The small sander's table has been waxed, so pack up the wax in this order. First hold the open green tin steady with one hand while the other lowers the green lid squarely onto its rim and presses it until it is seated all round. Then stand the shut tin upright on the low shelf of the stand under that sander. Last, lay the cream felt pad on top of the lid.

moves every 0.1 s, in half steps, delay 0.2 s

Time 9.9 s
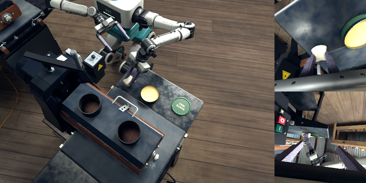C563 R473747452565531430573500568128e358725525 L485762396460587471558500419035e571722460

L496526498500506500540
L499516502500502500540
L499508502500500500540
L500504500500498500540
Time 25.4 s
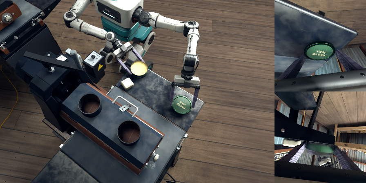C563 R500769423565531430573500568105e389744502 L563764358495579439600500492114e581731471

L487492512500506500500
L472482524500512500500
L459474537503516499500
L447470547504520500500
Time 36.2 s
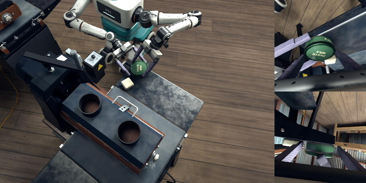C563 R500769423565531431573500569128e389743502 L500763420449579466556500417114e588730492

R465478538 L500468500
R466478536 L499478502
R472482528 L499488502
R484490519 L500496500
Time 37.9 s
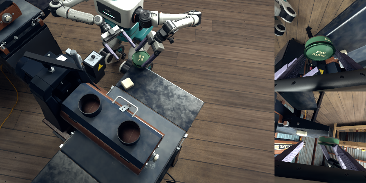C563 R481752444565531431573500568128e366731516 L503756436441579482529500404114e589735498

R468458540e471460548 L514498565501534498500
R476468530e479468541 L512500564500532500500
R484476523e486476531 L513500563500532500500
R491484513 L512498556500528500500
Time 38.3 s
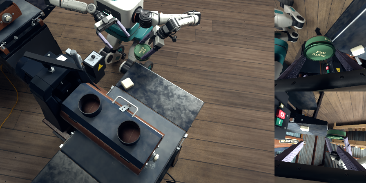C563 R473741455565531431573500568128e358720527 L506756451439579498503500400114e590739502

R497494505 L508498542503522499500
R499500502 L505500525503514499500
L502500510
hold
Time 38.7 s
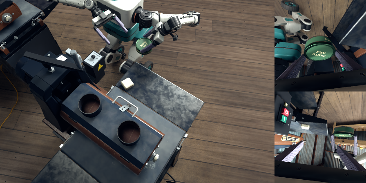C563 R470737458565531431573501569128e356717532 L508756463439579511482500402114e591742504

hold
hold
R498504499 L501502498
R500516500e500518500 L500514500e499518502
R500532500e500534500 L500530500e499536502
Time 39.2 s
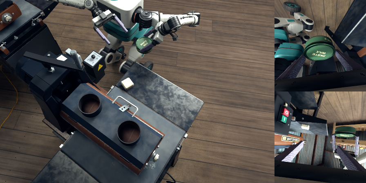C563 R470737458565531431573500569128e356717532 L508756464440579513480500402114e591742504

R500544500e499546497 L500542500e501544503
R500550500e498552495 L500550500e501544507
R500550500e499548497 L500548500e501544507
R500542500e500540500 L500540500e500542500
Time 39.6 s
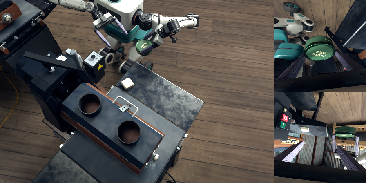C563 R470744458565531431573500569128e356724532 L508763464440579513480500402114e591749505

R500538500e500538500 L502536501e500540500
R500536500e500536500 L500536500e500540500
R500532500e501532503 L500530500e499536497
R500518500e502520505 L500516500e499528493
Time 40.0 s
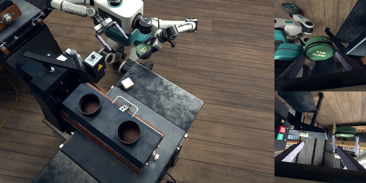C563 R470754458565531431573500569128e356734531 L508773464440579513480500402114e591758505

Re502504505
hold
hold
hold
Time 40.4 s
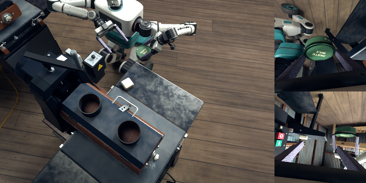C563 R470758458565531431573500569128e356738532 L508777464440579512480500402114e591764504

R500502500
L502510496
L505528491499498502500
L505548485
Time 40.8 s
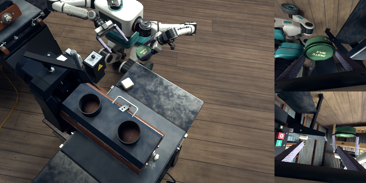C563 R470758458565531431573500569128e356738532 L508778464440579513480500402114e591764504

L508566479498498499500
L511580474
L513592471
L516598468500502500500
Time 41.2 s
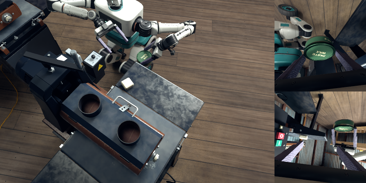C563 R470758458565531431573500569128e356738532 L510790460439579512481500402114e591766509

L517598466501504498500
L517598466499504497500
L517598466499504497500
L521596463498504499500
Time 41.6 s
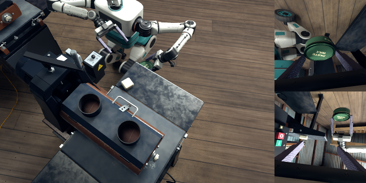C563 R470758458565531431573500569128e356738532 L513812453439578514479501402114e591767510

L522594462498504499500e498510461
L523594460e497514458
L522594457501496498500e496512455
L520588456500488500500
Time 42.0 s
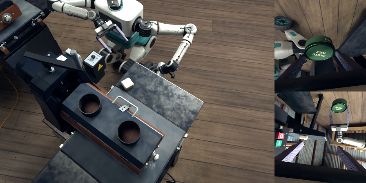C563 R470759458565531431573500569128e356738532 L517834445440578515476500403114e591768503

L521582454498478499500
L518570455499470497500
L515556461499464497500
L513542466500462500500
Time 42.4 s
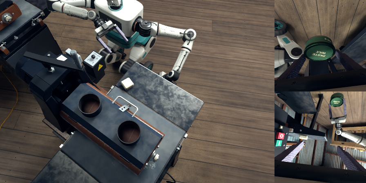C563 R470758458565531431573500569128e356738532 L522854435439578508487500401114e590771494

L512532468500464500500
L509526469500464500500
L510522471500462500500
L512520472500464500500
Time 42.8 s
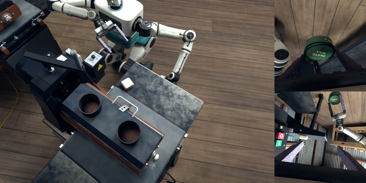C563 R470758458565531431573500569128e356738532 L524864427439579491515500401114e589772493

L510518471500464500500
L511514470500464500500
L512512468500464500500
L515512463500464500500
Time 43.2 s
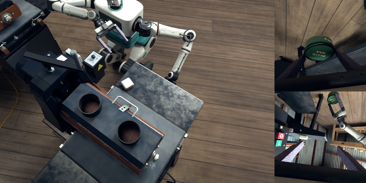C563 R470758458565531431573500569128e356738532 L526868421444579473543500410114e590771494

L517510457500464500500
L520506447500466500500
L521504441501468498500
L516500434500472500500
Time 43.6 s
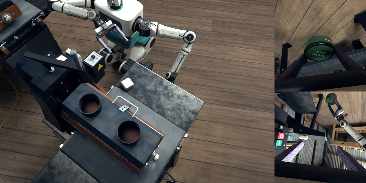C563 R470758458565531431573500569128e356738532 L530871412454579459566500425114e589767488

L506498431500480500500
L500496428500484500500
Re502500501 L488496427500488500500e472502445
L479494422498492499500
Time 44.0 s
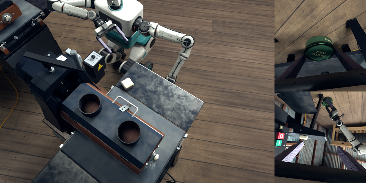C563 R470758458565531431573500568128e356738532 L532871397462579452579500438114e583761474

L469492419498494499500
L460492415
L449492411
L441494412500498500500
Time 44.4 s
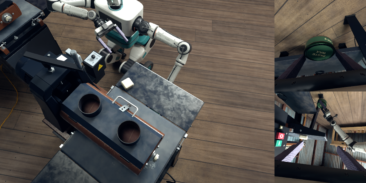C563 R470759458565531431573500568128e356738532 L526871380465579450582500443114e577765463

L439496413
L437498416497500501500
L434502417
L439508422
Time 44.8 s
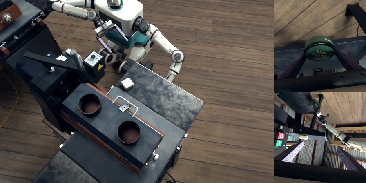C563 R470758458565531431573500568128e356738532 L513870360465579450583501444114e568775452

L448514431
L459518443498502499500
L472518461
L485518477
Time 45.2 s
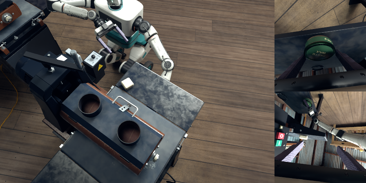C563 R470758458565531431573500568128e356738532 L500873344465579450582501443114e551786442

L491516487
L495516493500500500514
L500508496
L501502498
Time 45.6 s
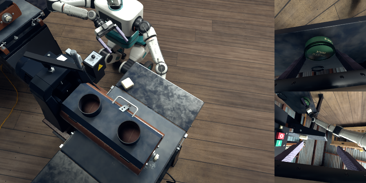C563 R470758458565531431573500569128e356738532 L496878340465579450582500442114e541792439

hold
hold
hold
L511494514
L522486531
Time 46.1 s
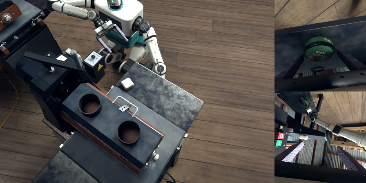C563 R470758458565531431573500569128e356738532 L496878339465579450582500443128e539793438

L535480547
L541476561
L549468572
L554462579
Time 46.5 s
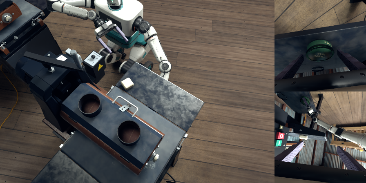C563 R470758458565531431573500569128e356738532 L501876345465579450582500443128e550789442

L557458578499502502500
L555456577499504502500
L554452575500506500500
L555448573e551434564
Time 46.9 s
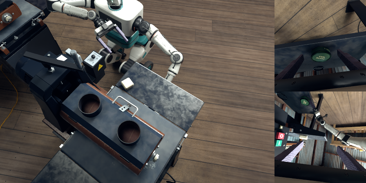C563 R470758458565531431573500569128e356738532 L513868362465578449582500443128e568776452

L555446573502506501500e545442570
L553444572503508499500e537442573
L553440567504512497500e533450577
L554438566504516497492
